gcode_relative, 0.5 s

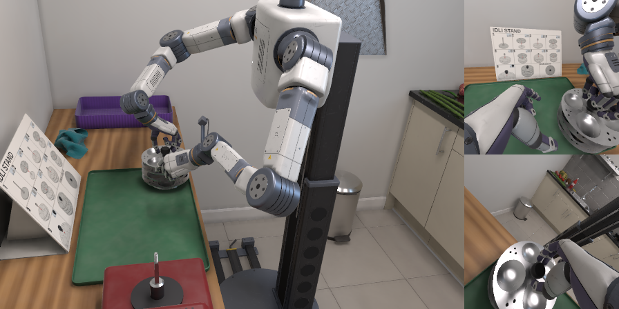R 401 -158 142, 0 1 -100, -97 -23 0, 39, tips 15 20 124, 24 74 125, 6 74 125, -10 40 66, -22 39 59. L 386 -7 147, 7 -64 -77, -99 -11 0, 61, tips 15 5 124, 15 -98 125, 6 -44 74, -10 -41 66, -22 -39 60. Base. Camera 466 1201 862, -20 -86 -48, -98 19 6

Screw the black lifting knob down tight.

T1 G91 G1 X0.1 Y0.2 Z-0.6 A-0.2 B0.1 C34.7 S14.9
T1 M100 (thumb) 0.4 7.6 0.0
T1 M100 (index) 0.0 -9.5 0.1
T1 M100 (middle) 0.0 -8.5 0.1
T2 G91 G1 X0.0 Y0.0 Z0.0 A0.0 B0.0 C0.0 S61.0
